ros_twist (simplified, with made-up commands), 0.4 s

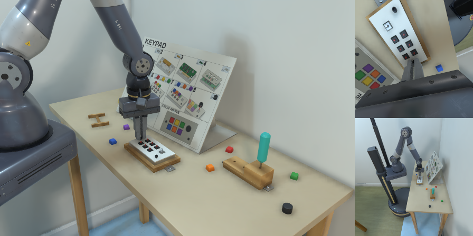R 328 -188 844, 0 0 -100, -81 59 0, 6. Camera -389 -670 1308, 81 40 -43, 45 -89 1

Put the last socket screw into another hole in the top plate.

twist: {linear: {x: 0.000, y: 0.000, z: 0.000}, angular: {x: 0.00, y: 0.00, z: -1.26}}
gripper: {position: 0.004}
